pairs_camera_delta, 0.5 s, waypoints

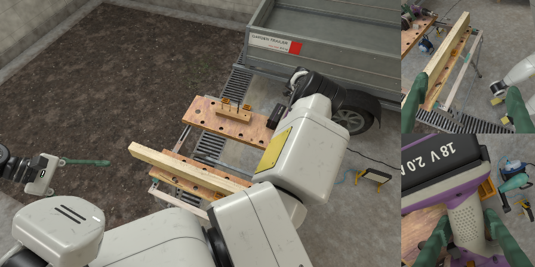R 459 -34 1103, 19 59 78, 69 -65 32, 54. L -290 153 664, 79 35 50, -17 91 -38, 124. Camera 948, -6 -55 -83

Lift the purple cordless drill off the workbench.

R: position x=+0 y=-2 z=-2 rotation rx=-0.1 ry=-0.1 rz=+0.1 grip=-53
